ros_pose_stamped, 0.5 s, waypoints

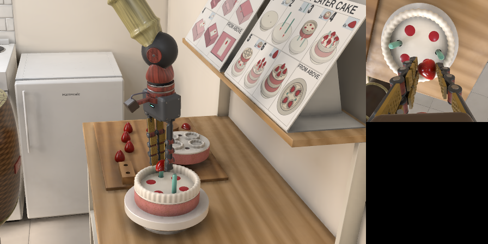R 600 -152 1073, 5 3 -100, 54 -84 1, 33. Base. Camera 551 -1205 1611, 8 92 -38, 100 -7 4
pose: {position: {x: 0.5999, y: -0.1520, z: 1.0726}, orientation: {x: -0.959, y: -0.282, z: -0.030, w: 0.006}}
gripper: {position: 0.0326}
base: {forward: 0.0000, left: 0.0000, turn_left: 0.000}

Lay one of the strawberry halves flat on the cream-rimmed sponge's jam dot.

pose: {position: {x: 0.5880, y: -0.1569, z: 1.0554}, orientation: {x: -0.959, y: -0.282, z: -0.030, w: 0.006}}
gripper: {position: 0.0298}
